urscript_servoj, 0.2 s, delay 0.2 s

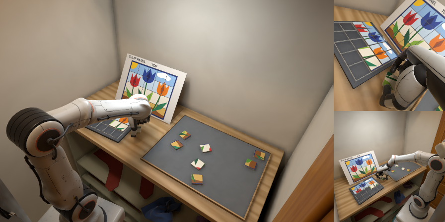R joints 12 -10 128 27 47 -71, 514 23 49, -4 9 -100, 92 40 -1, 24, tips 24 35 155, 24 97 156, 9 64 89, -15 61 79, -31 60 72. Torso joints 357. Base. Camera -213 -435 858, 73 28 -62, 39 -92 4
servoj([0.2016, -0.1765, 2.2318, 0.4704, 0.8122, -1.2372])
rq_move(209)
set_thumb([0.024, 0.035, 0.155])
set_index([0.024, 0.097, 0.156])
set_middle([0.009, 0.064, 0.089])
set_ring([-0.015, 0.061, 0.079])
set_little([-0.031, 0.060, 0.072])
set_torso([0.357])
set_base([0.000, 0.000, 0.0000])

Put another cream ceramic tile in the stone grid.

servoj([0.0797, -0.0250, 2.0830, 0.4807, 1.0543, -1.6168])
rq_move(238)
set_thumb([0.024, 0.042, 0.153])
set_index([0.025, 0.091, 0.154])
